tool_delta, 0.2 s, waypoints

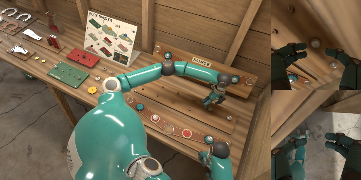R 310 1035 299, 0 100 0, 40 0 -92, 41, tips 0 -30 130, 12 29 131, -12 29 131. L 426 1045 669, -1 100 0, 97 1 26, 41, tips 0 30 129, 12 -28 130, -12 -28 131. Base. Camera 1949, -2 80 61, 100 3 0

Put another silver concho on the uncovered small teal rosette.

R500500500t500499500i500501500m500500500 L500499524t500500500i500500500m500500499 B500500500
